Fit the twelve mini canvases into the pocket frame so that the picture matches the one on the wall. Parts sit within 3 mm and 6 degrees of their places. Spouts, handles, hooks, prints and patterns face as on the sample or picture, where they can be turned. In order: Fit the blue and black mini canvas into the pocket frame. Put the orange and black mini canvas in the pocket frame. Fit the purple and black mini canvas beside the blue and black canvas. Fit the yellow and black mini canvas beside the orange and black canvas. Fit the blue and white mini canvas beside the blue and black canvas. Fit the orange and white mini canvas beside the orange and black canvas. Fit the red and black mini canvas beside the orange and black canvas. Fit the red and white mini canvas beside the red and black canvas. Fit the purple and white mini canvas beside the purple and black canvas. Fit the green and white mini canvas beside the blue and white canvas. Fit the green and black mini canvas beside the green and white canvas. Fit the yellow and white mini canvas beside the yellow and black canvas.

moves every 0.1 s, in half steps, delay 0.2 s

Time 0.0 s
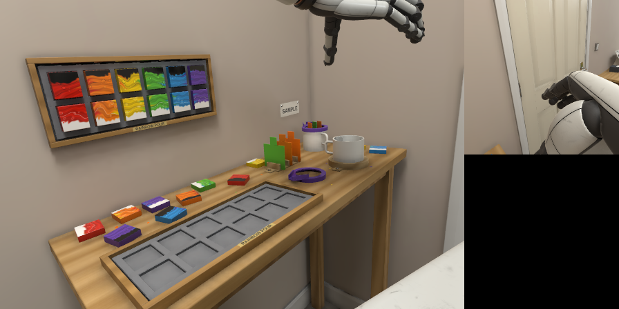C515 R576487416542570559591472469136t521485675i530648677m506649678r482650673l460647646e567416302

hold
R502502500
R502512500e500512500
R502524500e500528500
R500536498e500538498
R500544498e500542500
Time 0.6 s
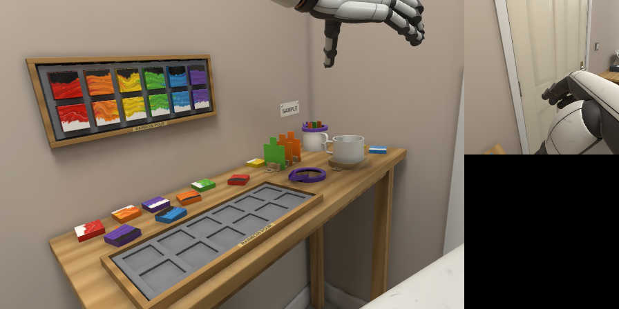C515 R576489416541570559591472469136t521485675i530648677m506649678r482650673l460647646e567417302

R502550500e498542502
R502550500e498542502
R502544500e500542500
R500540498e500542500
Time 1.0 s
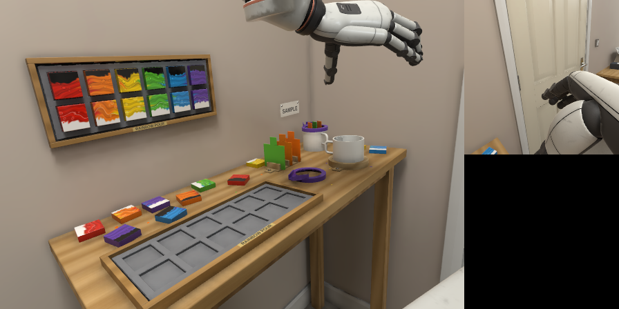C515 R576499416542570559591472469136t521485675i530648677m506649678r482650673l460647646e566426302

R500540498e500542500
R500540500e500542500
R502540500e500542500
R502540500e500542500
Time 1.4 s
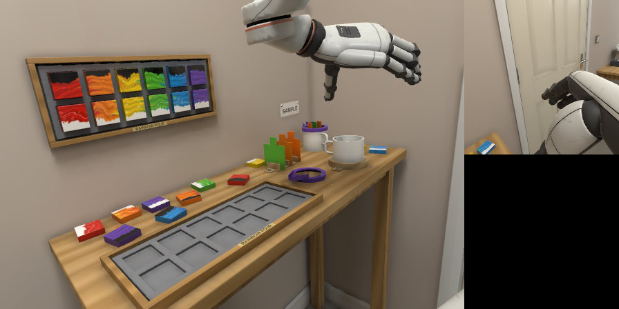C515 R576509416542569559591472469136t521485675i530648677m506649678r482650673l460647646e566435302

R502538500e502542498
R502540500e502542498
R502540498e500542500
R500540498e500540500
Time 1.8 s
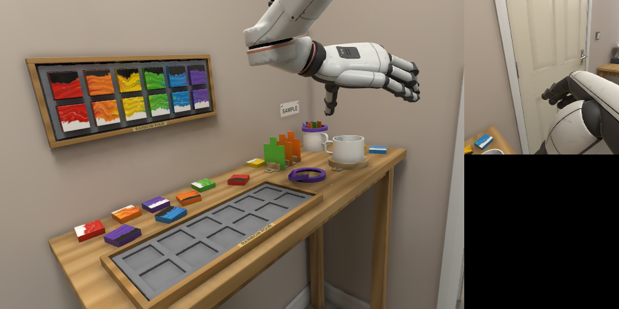C515 R576518416542570559591472469136t521485675i530648677m506649678r482650673l460647646e566444302

R500538500e500542500
R500532500e502542498
R502522500e503534495
hold
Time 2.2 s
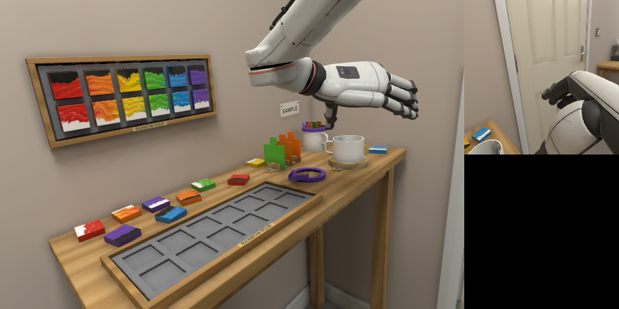C515 R576526416542570559591472469136t521485675i530648677m506649678r482650673l460647646e566453302

hold
hold
hold
hold
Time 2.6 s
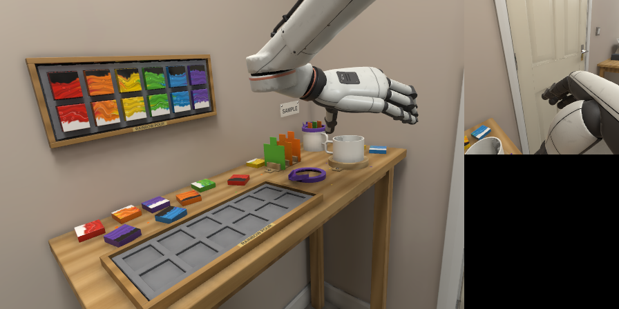C515 R576528416541570559591472469136t521485675i530648677m506649678r482650673l460647646e567457302

hold
Ri499500500m500493500r500499500
Ri496500500m500459494r500474501l501492504
Ri493500500m501425465r501432485l504456508
Ri493500499m503429440r503413443l509416484
Rm504460439r503442428l509421443
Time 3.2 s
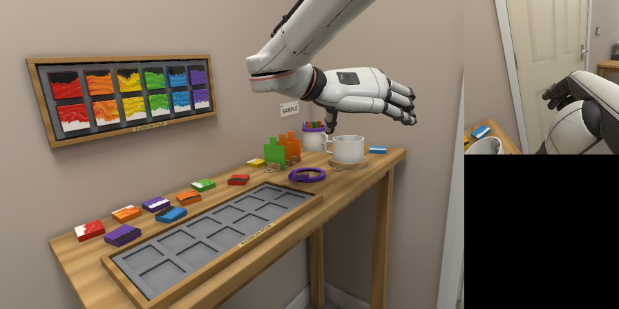C515 R576528416541570559591472469128t521485675i527648677m505620675r482632674l461641649e567457302

Rm502488464r502479442l506461435
Rl502493461
Rm500499496r501500493l500503489
Rt500502500i500499500r500500498l501501495
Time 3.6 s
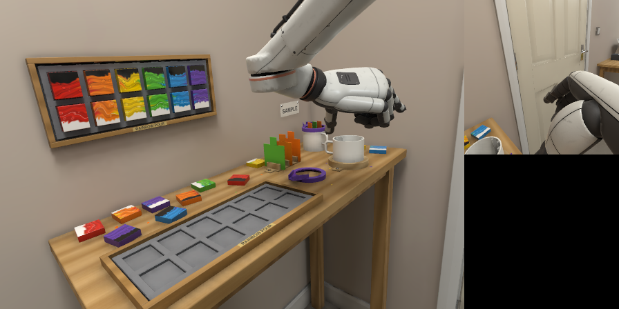C515 R576528416542570559591472469097t521484675i522643678m509562608r485557598l469554593e567457302

R498500498t500507501i500494500
R492500500500498500500t500512501i500491500r500500499
R480500500500494500500t500515501i500492499
R465502501500490500500t500513500i500491499
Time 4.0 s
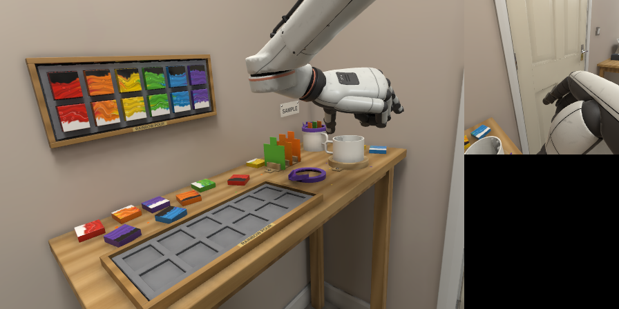C515 R576528416541570559591472469089t522489676i522637679m509562606r486557594l470556586e567457302

R447504502498486500500t500512500i500489500
R434506505496482501500t500512500i500488500
R427508502496480503500t500512500i500488500
R429510500494480503500t500511500i500489495
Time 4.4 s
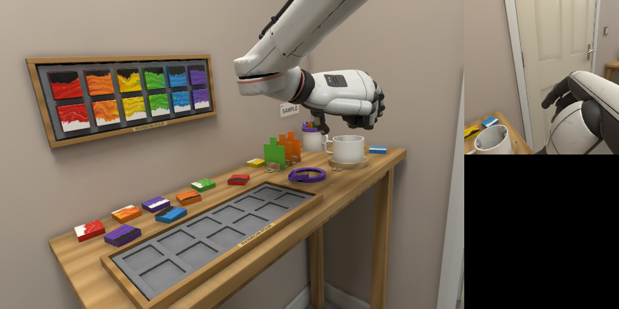C515 R566529416537570561593471477065t522507677i522624678m509562606r486557594l470556585e566457302

R426510498492478502500t500509497i500488488
R426512498492476502500t500509491i500494491
R426514496493476503500t501510483i500496491
R427514494493476503500t501508489i500498498
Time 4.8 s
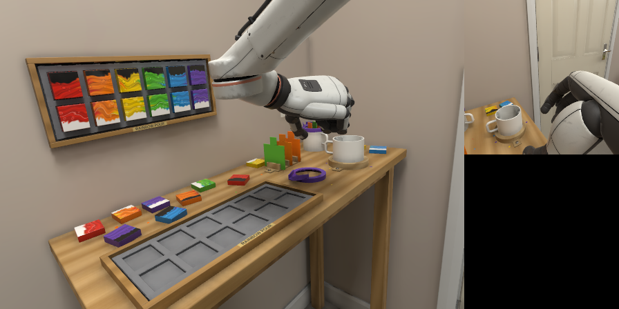C515 R549532416527573563595471493042t522521675i522607669m509562606r486557594l470556585e564458302

R429514491491476504500t501507497i502487493
R427516490491476504500t501508493i502491492
R428516487491476504500t501501493i501499492
R428518487488474502500t499495498i499507500
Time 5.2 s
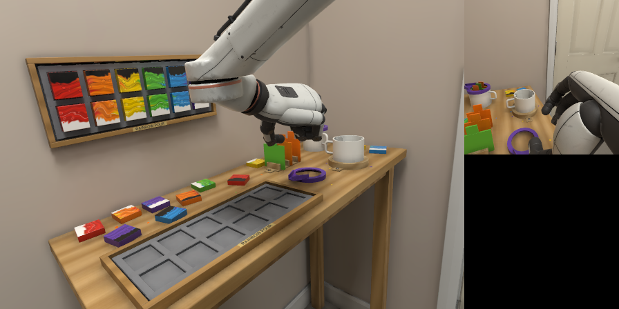C515 R532535415515577562596473511027t523532663i523598662m509562605r486557594l470556585e562458302

R430520485488472502500t499494501
R431520483489474504500
R431520481489474504500
R431520481489472504500
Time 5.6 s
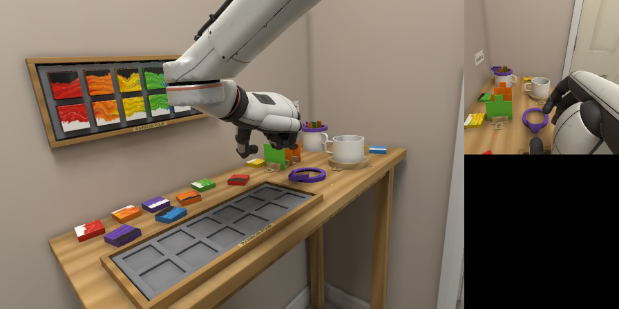C515 R516540412503582557592475531031t523530658i523603660m509562605r486557594l470556585e560458302

R433522480489472504500
R435520478488474502500
R434520476486474503500
R434520474487472505500
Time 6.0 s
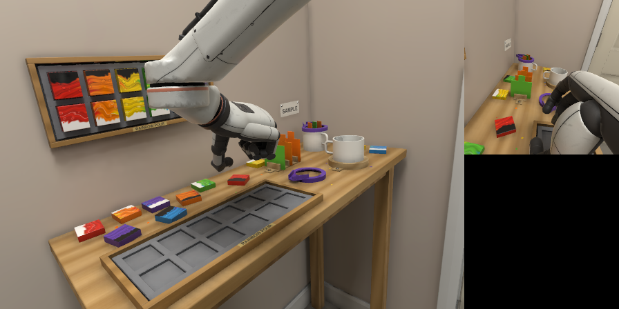C515 R500545407491586550585480549031t523530658i523603660m509562605r486557594l470556585e559458302

R436520476487472507500
R436520474489472506500
R438518475489472504500
R440518473489474504500
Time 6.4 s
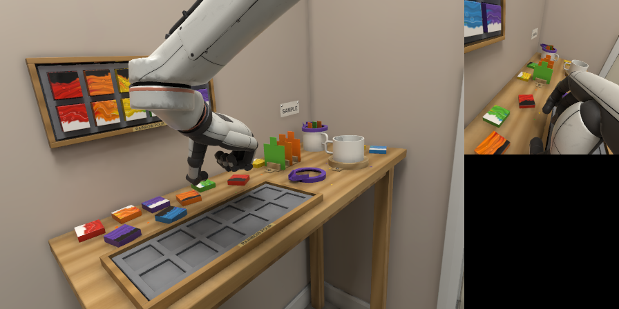C515 R485550401481590539574487566031t523530658i523603660m509562605r486557594l470556585e558458302

R444516474489474506500
R448516475489474508500
R457510480491478508500
R466508484493484505500
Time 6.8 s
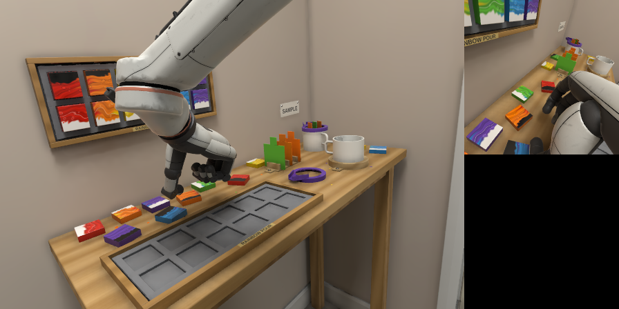C515 R471554394472592528560494580031t523530658i523603660m509562605r486557594l470556585e556459302

R480504490495490505500
R491500496
R500498500498498502500
hold
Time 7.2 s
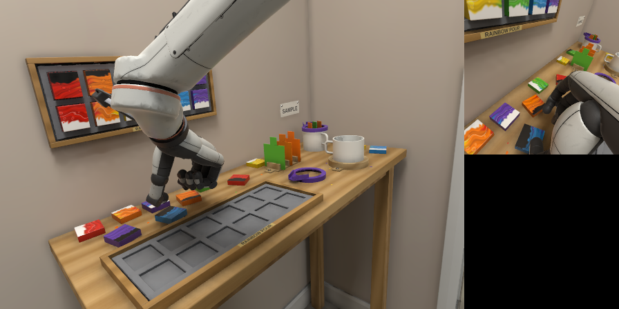C515 R463556391466592520551500586031t523530658i523603660m509562605r486557594l470556585e556459302

hold
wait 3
R504498499
R504496499
hold
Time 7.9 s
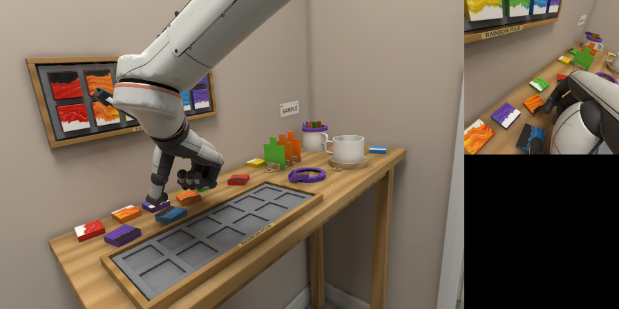C515 R463556391466592520551500586031t523530658i523603660m509562605r486557594l470556585e556459302

hold
hold
R496508499
R489518498500498500500
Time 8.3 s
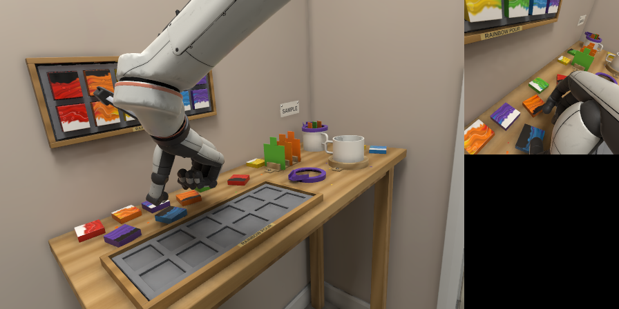C515 R464556391466592520551500586031t523530658i523603660m509562605r486557594l470556585e557458301

R485526497
R483530497
R487532498
R496528499
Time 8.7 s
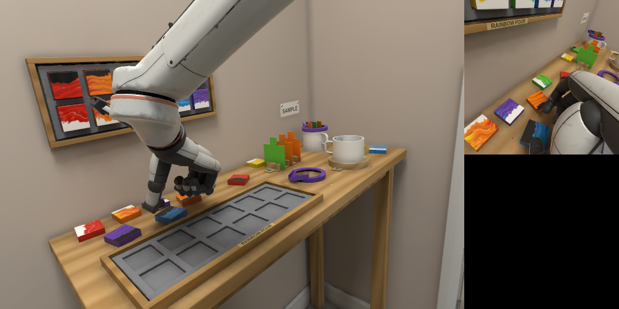C515 R461560390466592519550500587031t523530658i523603660m509562605r486557594l470556585e554459303

R502520500
R502512500t501504497i501498497
R502506500t501506497i501495497
R502502500
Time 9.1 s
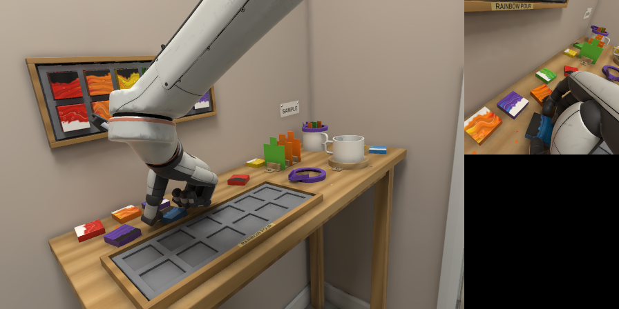C515 R459566390466592520550500587031t523530658i523603660m509562605r486557594l470556585e550460305

R504500499i500497499
Rt499497502
Rt499499501i501497498m500500499r500500499l500500498
Rt500501501i501496499m500500496r500501496l500500496
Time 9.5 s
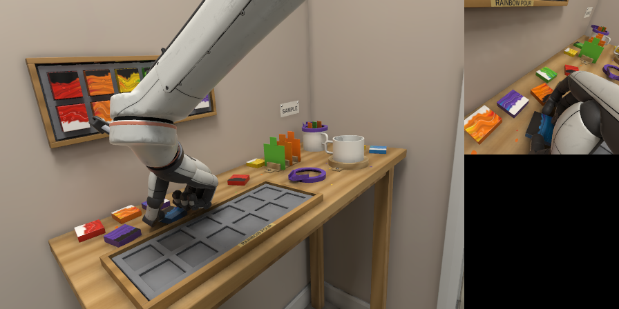C515 R459567390465592520550500587025t524534655i523599657m509562605r486557594l470556585e550460305

Rm500499495r500500496
Rt500504499m500500495r500500496l501501496
Rt500505498i500496499m500500495r500500496l501501496
R500500500m500500496r500500496
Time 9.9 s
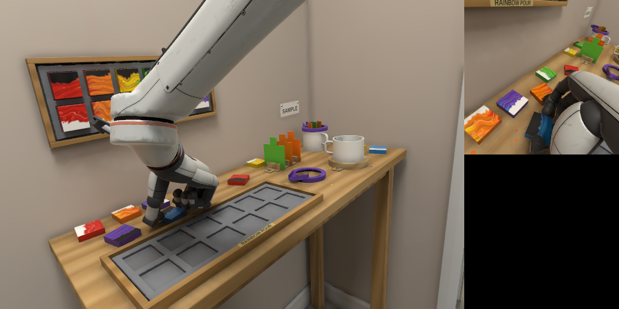C515 R460567390465592520550500587025t523533657i524597656m509561601r486557590l470556581e550460305

Rt500506497i500495498m500500496r500501496l500501497
Rm500500496r500501496l500501497
Rm500500496r500501496l500501497
R502498500i501495499m500500496r499501496l500501497
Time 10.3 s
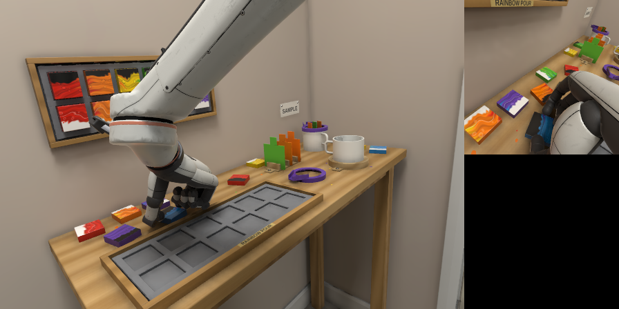C515 R459567390466592520550500587025t523533656i524597656m509562596r486557585l470557577e550460305

R502494500
R502486500m500502497r499502498l500501498
R506470501
R516454501500502500500
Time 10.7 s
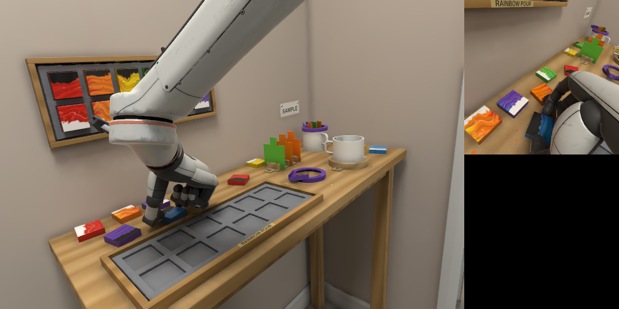C515 R459566390466592520550500587025t523534655i524598657m509562591r486558581l469559574e550460305

R539448503500508500500t501505499r500502499
R564454504500512500500
R583466506500514500500
R593480506500516500500t501507497i501492498
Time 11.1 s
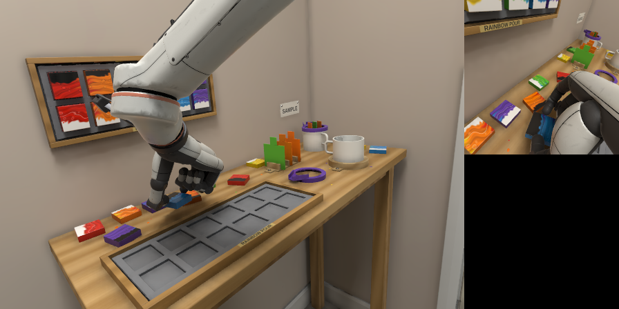C515 R465557391466592521553500585026t523533655i524598657m509564589r486561580l469559573e555459302

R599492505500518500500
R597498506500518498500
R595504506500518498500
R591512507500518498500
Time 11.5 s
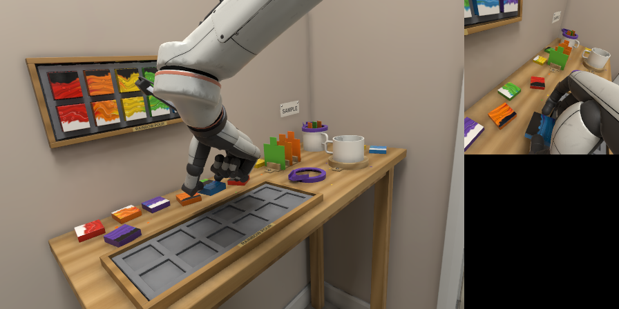C515 R485554392468592525563501578026t524533655i524597657m509564589r486561579l469559572e567457296

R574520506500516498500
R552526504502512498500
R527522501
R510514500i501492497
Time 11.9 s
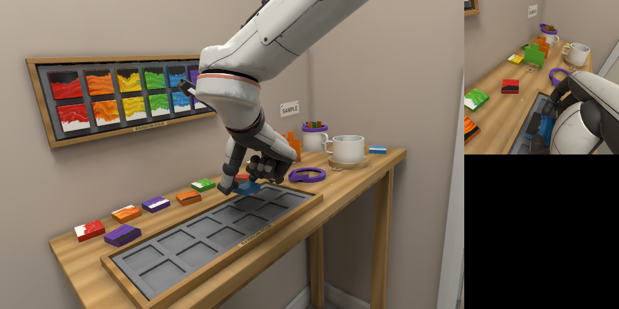C515 R502557394471592528571501570026t524533655i524597657m509564589r486561579l469559572e574457291

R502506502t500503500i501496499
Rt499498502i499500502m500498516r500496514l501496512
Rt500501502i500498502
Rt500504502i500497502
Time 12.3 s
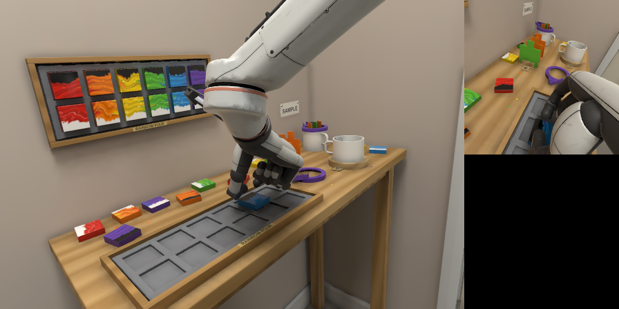C515 R505560394473592529572500569013t525541653i525588654m509563590r486561580l469559573e574457291

Rt500506500i500495500
Rt500498500i499507500r500500501
R502496500t499490500i498514499
R502492500t498486503i497516503
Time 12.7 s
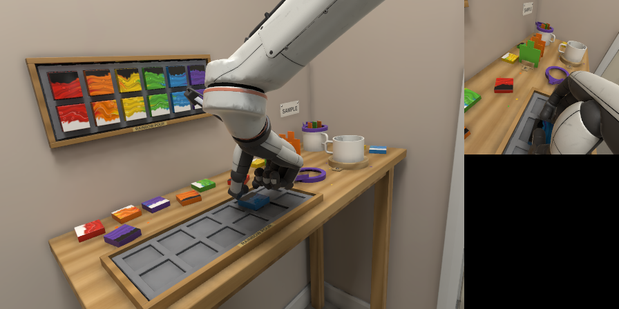C515 R505560394473592529572500569008t524544655i525585657m509561605r486557593l469555584e574457291

R502488500
R500488500t499495503i499504503
R500490500
hold
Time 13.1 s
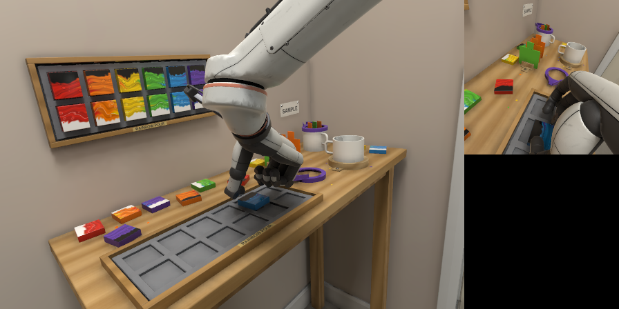C515 R505558394473592529572500569030t523531657i523602660m509562605r486557594l469555584e574457291

R502496500
hold
hold
hold
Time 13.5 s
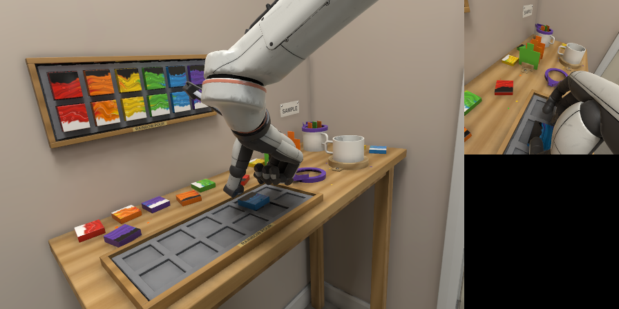C515 R505557394473592529572500569031t523530659i522603660m509562605r486557594l469555584e575457291

hold
R502498500
R504496497
R508498490500496502500
R511500486502494502500
R511500486502496502500
R508500488500496502500
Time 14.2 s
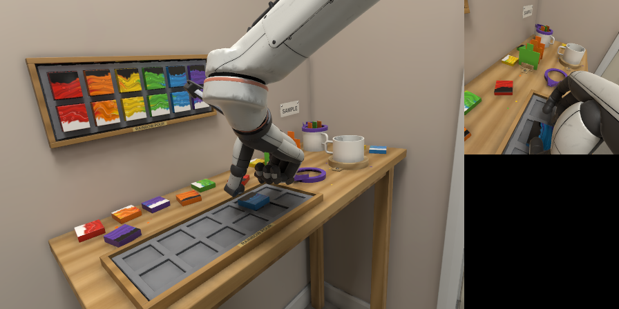C515 R505557393472592529571500570031t523530659i522603660m509562605r486557594l469555584e576457289

hold
hold
hold
hold
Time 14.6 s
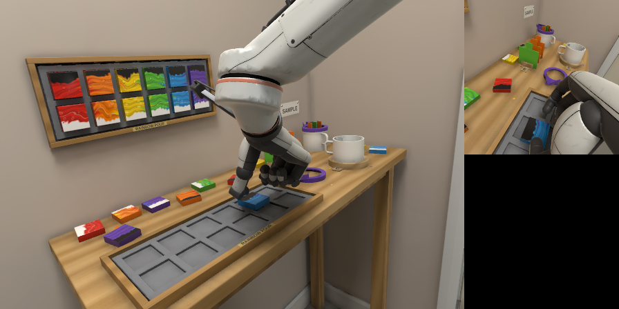C515 R507557391470591529570500572031t523530659i522603660m509562605r486557594l469555584e579457287

hold
R500504502
R496510503500500502500
R495516505
R497520505
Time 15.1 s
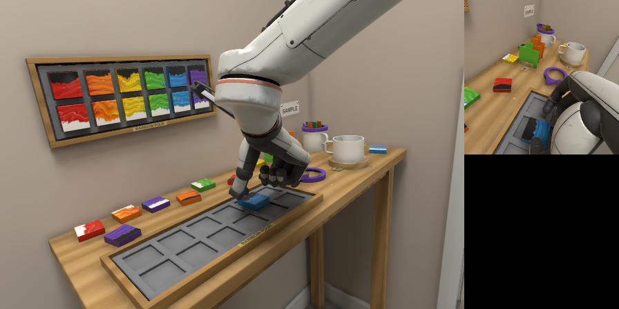C515 R507558391470591528570500572031t523530659i522603660m509562605r486557594l469555584e579457287

R498520502
R498516502
R500512500
R502508500t501503496i501498496
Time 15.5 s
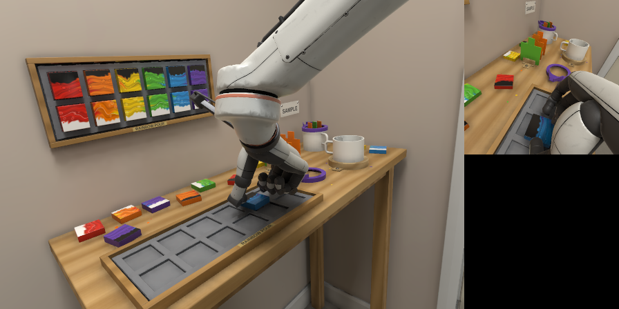C515 R506562392470591529570501572031t523530659i522603660m509562605r486557594l469555584e577457289

R502504500t501506496i501496496
R502504500i501496497
Ri500496500
Rt499496502i500499500
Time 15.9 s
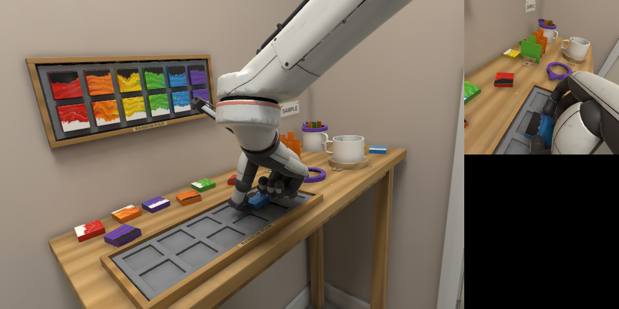C515 R506564392470591529570501572025t524534655i523600656m509562605r486557594l469555584e576457290

Rt499499502i500498499m500500499r500500499
Rt500501501i501497499m500500496r500501496l501501497
Rm500500495r500500496l501501496
Rt500503498m500500495r500500496
R498500500t500503498i500497499m500500496r500500496l500501497
